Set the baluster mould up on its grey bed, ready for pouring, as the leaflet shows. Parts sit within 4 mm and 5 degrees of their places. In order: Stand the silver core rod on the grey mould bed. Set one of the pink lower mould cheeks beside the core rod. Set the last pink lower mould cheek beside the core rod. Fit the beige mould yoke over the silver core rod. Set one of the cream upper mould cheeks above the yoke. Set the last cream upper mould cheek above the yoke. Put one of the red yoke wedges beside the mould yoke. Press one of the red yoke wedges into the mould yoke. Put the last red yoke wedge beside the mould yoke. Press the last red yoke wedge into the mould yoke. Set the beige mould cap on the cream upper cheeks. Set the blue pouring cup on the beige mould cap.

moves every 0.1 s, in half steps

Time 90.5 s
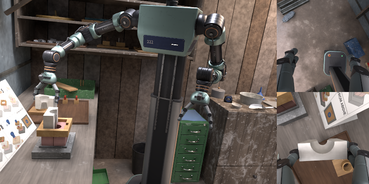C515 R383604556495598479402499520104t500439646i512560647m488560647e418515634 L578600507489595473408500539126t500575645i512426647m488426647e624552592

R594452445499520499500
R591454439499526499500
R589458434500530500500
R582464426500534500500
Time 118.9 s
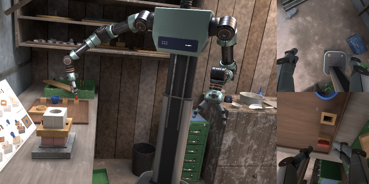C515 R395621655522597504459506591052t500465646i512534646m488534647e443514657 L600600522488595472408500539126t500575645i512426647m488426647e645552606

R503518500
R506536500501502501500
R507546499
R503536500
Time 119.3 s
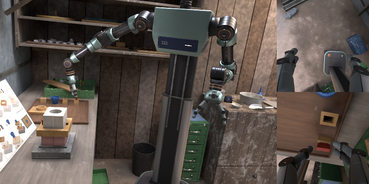C515 R396628655522597504460505592052t500465646i512534646m488534647e446522654 L600600522488595473408500539126t500575645i512426647m488426647e645552607

R504520499501500499500
hold
R501498499
hold
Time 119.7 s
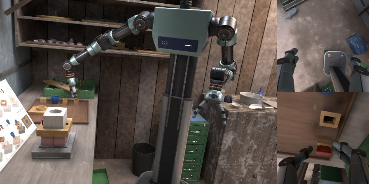C515 R396630655523597505460505592052t500465646i512534646m488534647e446526652 L600600522488595473408500539126t500575645i512426647m488426647e645552607

hold
Rt500505500i500496500m500496500
R501496501499498501500t500511500i500489500m500489500
Rt500504499i500497500m500497500
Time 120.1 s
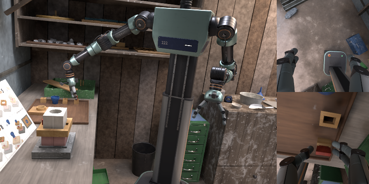C515 R396630655523597504460505591045t500469646i512530646m488531647e446526652 L600600522488595472408500539126t500575645i512426647m488426647e645552607

Rt500503500i500498500m500497500
Rt500502500i500499500m500499500
Rt500508499i500495499m500494499
Rt500503500i500497500m500496500
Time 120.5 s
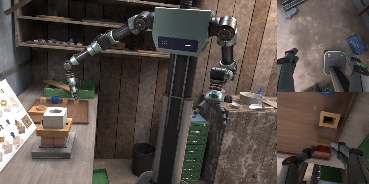C515 R396630655522597504459505591037t500473646i512527646m488527647e446526652 L600600522488595472408500539126t500575645i512426647m488426647e645552607

Ri500499500m500498500
Rt500505498i500497499m500494498
Rt500511496i500494498m500490497
Rt500513496i500492498m500489497
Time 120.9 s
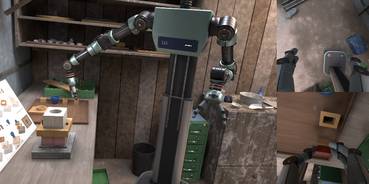C515 R396630655522597504459505591031t500476645i512522645m488527647e446526652 L600600522488595472408500539126t500575645i512426647m488426647e645552607

Rm500488497
R503494500t500511497i500495499m500487497
R501470501m500486497
R500444500m500485496
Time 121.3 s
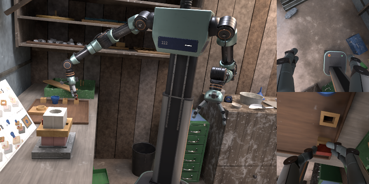C515 R395627655522597504459505591028t500478645i512516644m488528647e446523654 L599600522488595473408500539126t500575645i512426647m488426647e645552607

R503440486500492500500
R514456468500482500500
R520476448500472500500
R525492433501466499500t500509498i500501501
